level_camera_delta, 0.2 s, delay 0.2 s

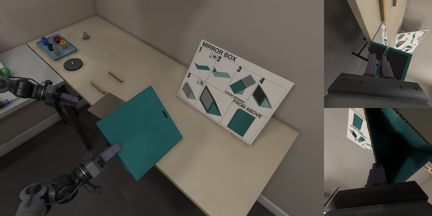R -166 666 374, 70 0 71, -50 71 49, 2. L -402 710 637, 88 47 7, 47 -88 4, 16. Base. Camera 776, 0 76 65, 100 0 0

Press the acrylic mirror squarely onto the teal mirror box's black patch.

R505500503499500500498 L501506501501500496506 B500500500
